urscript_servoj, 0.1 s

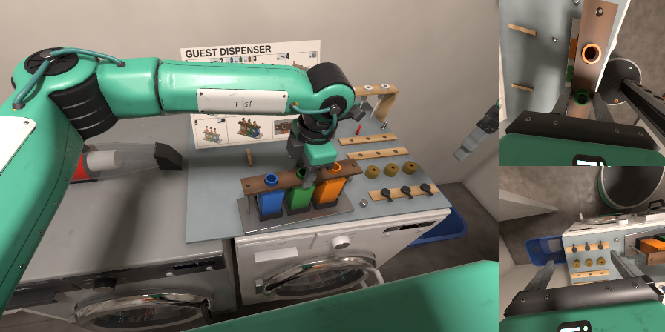R joints 28 123 -30 121 115 -77 12, 350 -536 244, 0 0 -100, 0 100 0, 110. L joints 97 -9 -93 90 -83 86 10, 430 -202 153, 0 0 -100, -100 -3 0, 43. Torso joints 630. Base. Camera 130 -19 567, 64 -13 -76, -20 -98 0
servoj([0.4828, 2.1380, -0.5308, 2.1179, 2.0135, -1.3393, 0.2147]) # right
rq_move(0) # right
servoj([1.6898, -0.1559, -1.6210, 1.5642, -1.4555, 1.5050, 0.1699]) # left
rq_move(155) # left
set_torso([0.630])
set_base([0.000, 0.000, 0.0000])

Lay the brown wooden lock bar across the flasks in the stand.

servoj([1.6812, -0.1568, -1.6303, 1.5646, -1.4652, 1.4973, 0.1717]) # left
rq_move(181) # left
